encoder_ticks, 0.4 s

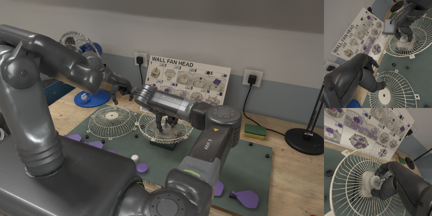R joints 89 8 -94 83 53 -93 101, 543 0 96, 0 -1 -100, 90 -45 0, 43, tips 14 16 124, 25 74 126, 7 75 126, -10 42 57, -22 40 52. L joints 102 51 -99 91 98 -53 -1, 551 211 172, 0 0 -100, -76 64 0, 32, tips 15 -14 124, 15 -79 125, 6 -43 74, -10 -40 66, -21 -39 59. Torso joints 346. Base. Camera -187 -304 714, 76 34 -55, 40 -92 -1
3062,2144,973,2990,2647,991,3203,43,14,16,124,25,74,126,7,75,126,-10,42,57,-22,40,52,3205,2625,924,3078,3159,1449,2036,32,15,-14,124,15,-79,125,6,-43,74,-10,-40,66,-21,-39,59,346,0,0,2048

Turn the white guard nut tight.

3066,2294,971,3082,2716,1340,2694,49,15,15,124,24,79,126,7,79,126,-9,40,64,-21,38,57,3203,2626,924,3077,3160,1450,2033,32,15,-14,124,15,-78,126,6,-43,74,-10,-40,66,-21,-39,60,347,0,0,2048
